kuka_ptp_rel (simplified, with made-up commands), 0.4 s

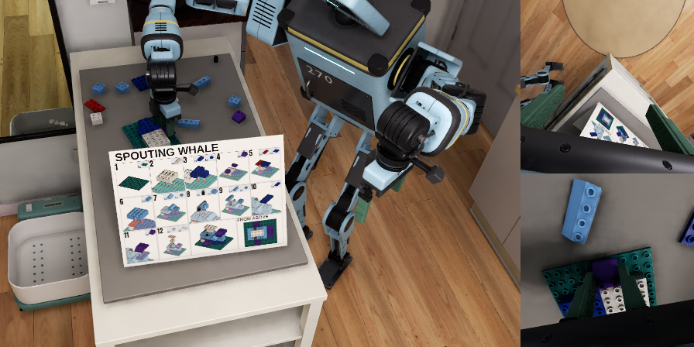R joints -46 124 60 106 96 -74 -115, 487 -326 49, -1 -1 -100, 33 94 -1, 30. L joints 151 34 -106 44 107 -114 -86, 583 395 380, 0 0 -100, 100 -10 0, 110. Torso joints 414. Base. Camera 1365 647 1296, -55 -39 -74, -63 78 6

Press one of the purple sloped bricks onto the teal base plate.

R: PTP_REL {A1 -0.52, A2 -0.13, A3 -0.44, A4 -0.26, A5 -0.42, A6 0.74, A7 -0.32}
R: GRIP(0.4)
L: PTP_REL {A1 -0.02, A2 -0.09, A3 0.00, A4 -0.08, A5 0.00, A6 -0.01, A7 0.00}
